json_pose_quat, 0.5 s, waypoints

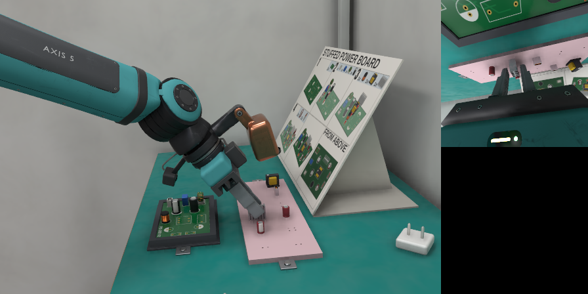R 734 90 34, 53 -22 -82, 38 92 0, 25. Camera 430 -477 344, 38 88 -29, 90 -42 -8
{"arm": {"position": [0.734, 0.090, 0.034], "rotation": [0.295, 0.187, 0.935, -0.059], "gripper": 0.025}}

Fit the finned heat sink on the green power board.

{"arm": {"position": [0.734, 0.090, 0.035], "gripper": 0.008}}
